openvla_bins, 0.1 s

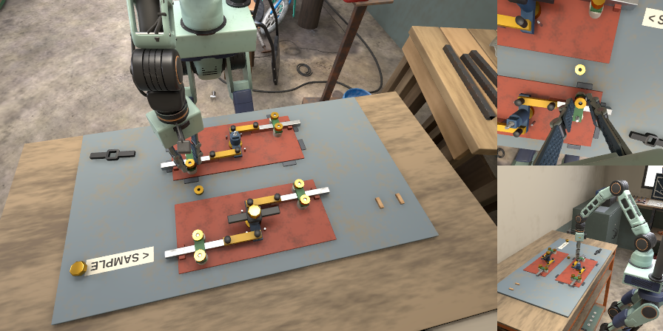R -155 -12 645, -2 52 85, -80 50 -33, 30. Base. Camera 615, 2 -52 -85

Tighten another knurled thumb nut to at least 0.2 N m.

128 127 128 129 103 89 56 128 128 128
